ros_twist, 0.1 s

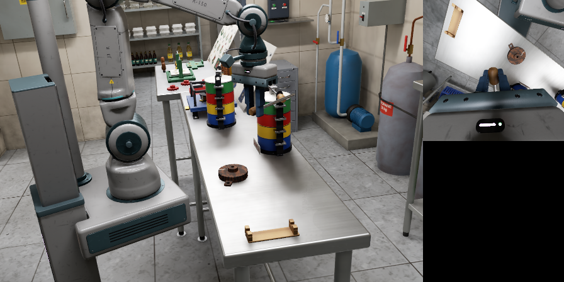R 347 -192 232, 0 -1 -100, -29 96 -1, 20. Base. Camera -201 -1028 568, 41 83 -38, 88 -47 -7

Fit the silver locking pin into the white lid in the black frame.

twist: {linear: {x: 0.089, y: 0.190, z: 0.065}, angular: {x: 0.01, y: -0.01, z: 0.57}}
gripper: {position: 0.000}
cmd_vel: {linear: {x: 0.000, y: 0.000}, angular: {z: 0.00}}
